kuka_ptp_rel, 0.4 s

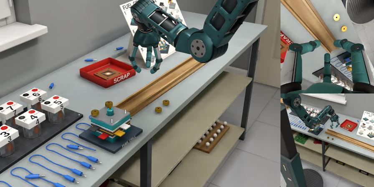R joints 9 21 86 -32 -84 -127, 520 -124 146, -1 1 -100, -43 90 1, 40, tips 0 -29 152, 24 14 152, -25 14 153. Torso joints 805. Base. Camera -245 933 744, 53 -70 -48, -80 -60 0

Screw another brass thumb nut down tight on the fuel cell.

PTP_REL {A1 4.01, A2 0.45, A3 -0.69, A4 3.67, A5 3.76, A6 -6.84}
GRIP(40.7)
